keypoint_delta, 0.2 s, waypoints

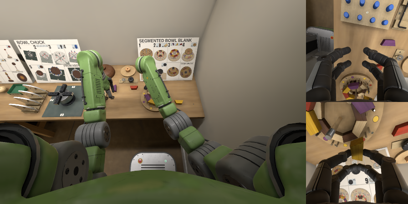R 1 602 505, 14 91 38, -95 1 32, 20, tips 18 -17 146, 18 19 146, -18 6 141, -18 -6 141. L -264 577 383, 0 100 0, -16 0 99, 28, tips 18 21 147, 18 -22 147, -18 -22 147, -18 21 146. Base. Head 0 60. Camera 712, 0 87 49, 100 0 0

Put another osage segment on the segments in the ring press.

R466502474489500501519499494t500516493i500478491m500491496r500509496 L500500500499500504500500495t500500500i500500500m500500500r500500500 B500500500
